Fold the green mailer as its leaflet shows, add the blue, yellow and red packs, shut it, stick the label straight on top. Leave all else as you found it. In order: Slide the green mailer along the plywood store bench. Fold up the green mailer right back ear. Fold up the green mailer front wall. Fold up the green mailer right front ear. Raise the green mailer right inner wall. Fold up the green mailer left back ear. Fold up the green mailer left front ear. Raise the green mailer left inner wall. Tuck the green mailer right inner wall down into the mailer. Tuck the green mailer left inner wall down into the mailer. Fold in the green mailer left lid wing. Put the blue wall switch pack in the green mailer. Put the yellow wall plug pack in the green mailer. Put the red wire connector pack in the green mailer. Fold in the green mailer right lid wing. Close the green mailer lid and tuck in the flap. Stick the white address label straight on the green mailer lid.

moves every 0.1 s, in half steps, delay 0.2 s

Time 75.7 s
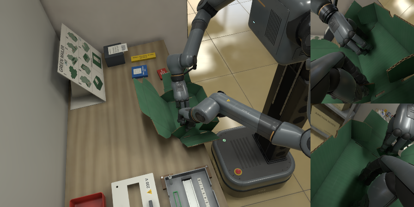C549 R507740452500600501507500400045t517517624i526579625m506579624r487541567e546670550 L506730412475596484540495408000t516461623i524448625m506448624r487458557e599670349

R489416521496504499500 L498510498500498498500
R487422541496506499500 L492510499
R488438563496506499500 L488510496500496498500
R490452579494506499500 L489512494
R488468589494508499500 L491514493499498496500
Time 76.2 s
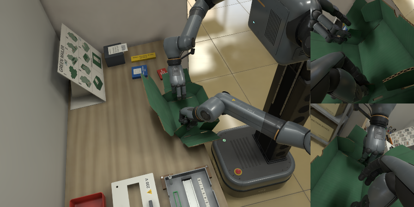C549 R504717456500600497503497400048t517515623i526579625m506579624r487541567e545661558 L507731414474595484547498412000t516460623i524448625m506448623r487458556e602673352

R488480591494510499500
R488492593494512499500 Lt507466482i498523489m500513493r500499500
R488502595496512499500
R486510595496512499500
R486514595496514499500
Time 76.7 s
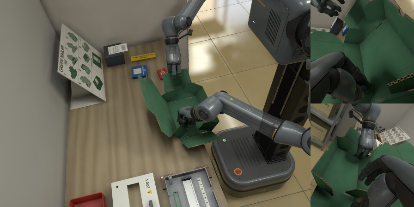C549 R501709480499600491494491401048t517515623i526579625m506579624r487541567e557647575 L505731414475595483548498413000t517460623i524447626m506447623r486458556e601674353

R488518591496512499500
R489524583496512499500
R489536567498510500500
R492544549500506500500
R495530524
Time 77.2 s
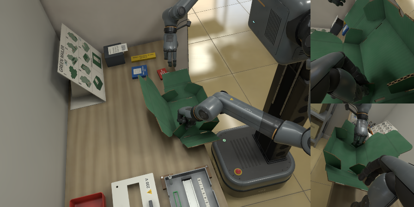C549 R498713505498599487483487402048t517515623i526579625m506579624r487541567e568636582 L505731414475595483548498413000t517460623i524447626m506447623r486457556e601674353

hold
R498500498
R498500498
hold
Li498524488
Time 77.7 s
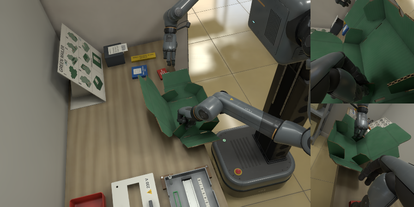C549 R498719512497599487480486403048t517515623i526579625m506579624r487541567e571638582 L505731414475595483548498413000t517460623i524447626m506447623r486457556e601674353

R500508498t500496500i500504500m500504500 L499514494
R506530499t500491500i501509500m500510500 L505514493
R515546496t500486500i501514500m500515500 L511514495
R520542486500506500500t500483500i502516500m500517500e504510499 L514512498
R519524476500514500500t500485500m500514500e504496503 L514510498
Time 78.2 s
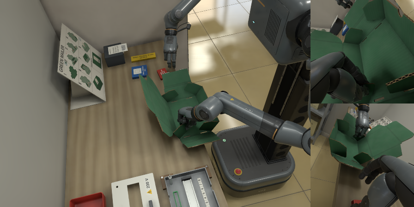C549 R499723512497599487480486403060t517509623i527585625m506585624r487541567e571640582 L506731414475595483548497413000t517460623i524447626m506447623r486457556e602674353

R518500468500516502500 L510510497
R519482460498516502500i500505500
R517470460496514501500
R517468460494514501500
R520472458494516503500
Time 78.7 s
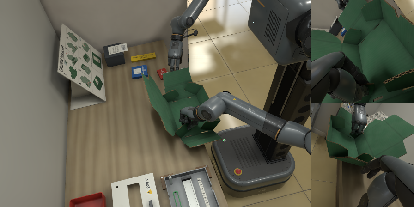C549 R504724504495599486469485406094t516492623i529601625m506601625r487541567e572639582 L508732414475595483548497413000t517460623i524447626m506447623r486457556e603674352

R526476457492520503500 Lm500512494
R530478454492524503500
R528484457491526505500 L504512499500496498500
R521492466493524505500 L508520503504488499500
R516498474496518503500 L511530506506484499500
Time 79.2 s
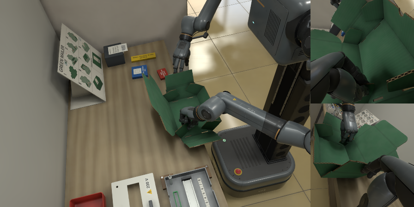C549 R509718493491598481455479413094t516492623i529601625m506602625r487541567e580642583 L508732414475595483548497413000t517460623i524447626m506447623r486457556e603674352

R515500476497516504500i500500499 L510534503504488497500
R516502474497516504500 L504534499
R516502474497514504500 L503534496
R516506472496516503500i500502499 L501534494i498526488
R519512464495522505500
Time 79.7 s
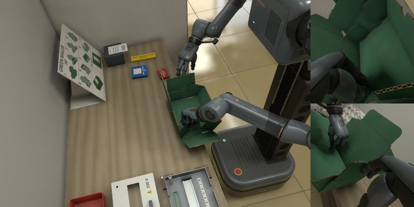C549 R515716485482596479439472426093t516492623i528600625m506602625r487541567e600661573 L509735416475595484556501417000t517460623i524447626m506448623r486457556e608677356

R524518459493526505500 Li498527487m500510495
R524520455493526507500
R524522453495524507500
R521524450495520507500i500500501
R517526450497516506500
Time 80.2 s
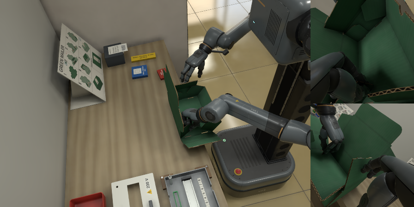C549 R520719475472593478426464443094t516492623i529603624m506602625r487541567e622675551 L509737416474595484556501417000t518460623i524447626m506449623r486457556e608678357

R515526449497512504500e540498410
R512524453498508502500e524496437
R506516471500504502500e510498469 Li498526487m500509496
R502510486e501502492
Rt503502501i500499500e496504501
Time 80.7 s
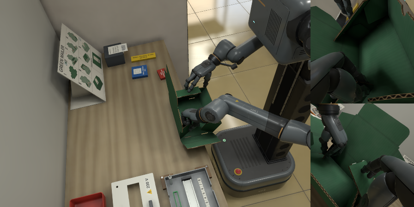C549 R523723465464591479421459454095t515491623i529602625m506602625r487541567e637676525 L509737416474595484556501417000t517461623i524447626m506449623r486457556e608678357

Rt504503501
Rt505503501
R501506492503498494500t504504501i500498501m500498500
R507498491506500487500t503510503i500495502m500496501r500500498e494506503
R511490489511504479500t502511503r500500497e489508507
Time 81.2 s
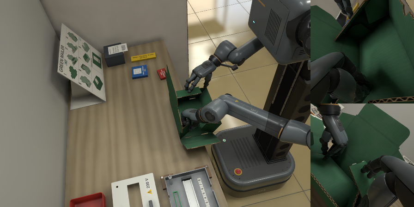C549 R524723464463591480421458455096t515490622i529602624m506602625r487541567e637676524 L509737416474595484556501417000t517460623i524447626m506449623r486457556e608678357

R515486490513506477500t502507502i500497501m500498500e480512512
R513488492513504479500t501500500i500499500m500501500r500500497e478514513
R508494497508502487500t500493498i500502499m500504499r500500499e485510510
R502500498r500500503
R500504500i500504499
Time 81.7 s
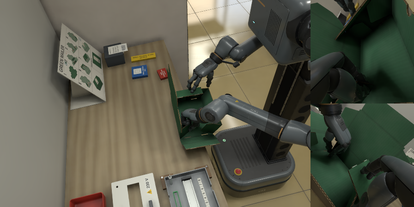C549 R527720463477597489414475456085t517498625i528599626m506599625r487541563e634678526 L509737415474595484556501417000t517460623i524447626m506448623r486457556e608678357

Ri500504498 Lm500508497
Ri500503498 L504522499
Ri500502498 L502526498
Ri500503498 L504530499
Ri500503497 L504534497t505466481i498523489m500514491
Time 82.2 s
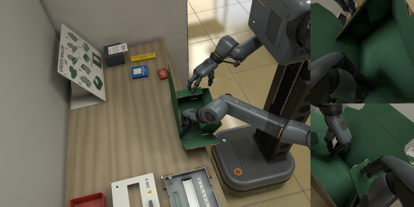C549 R528720463478597489414476456093t516492623i529601625m506602624r487541566e633678526 L509737416474595484556501417000t517460623i524447626m506448624r486457556e608678357

Ri500504497 L505538495
R496502497i500504497
hold
Ri500498500
Ri500497501
